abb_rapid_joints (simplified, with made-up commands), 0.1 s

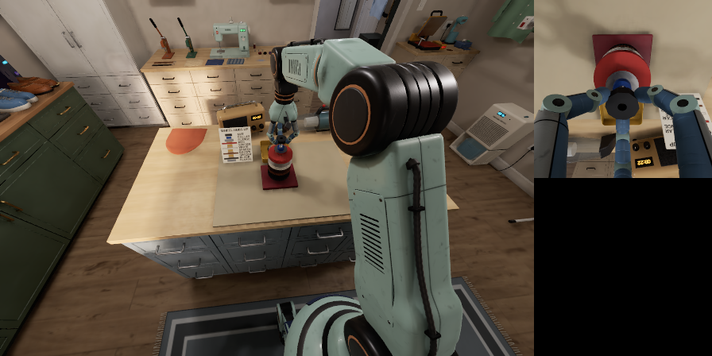R joints -9 31 69 -1 75 -50, 572 90 240, 0 0 -100, 51 86 0, 33, tips 0 -25 146, 21 12 146, -21 12 146. Torso joints 300. Base. Head -6 51. Camera 46 202 667, 62 -7 -78, -11 -99 0
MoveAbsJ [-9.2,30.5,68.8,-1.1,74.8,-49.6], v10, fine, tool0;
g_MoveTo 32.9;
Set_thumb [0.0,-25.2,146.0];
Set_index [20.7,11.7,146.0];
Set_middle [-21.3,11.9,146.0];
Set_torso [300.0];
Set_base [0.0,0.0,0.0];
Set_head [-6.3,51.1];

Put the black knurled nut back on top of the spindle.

MoveAbsJ [-9.1,30.5,69.3,-1.1,74.3,-49.7], v20, fine, tool0;
g_MoveTo 18.3;
Set_thumb [0.0,-11.4,140.3];
Set_index [2.9,1.6,136.7];
Set_middle [-3.5,1.7,136.8];
Set_base [-0.2,-0.1,0.0];
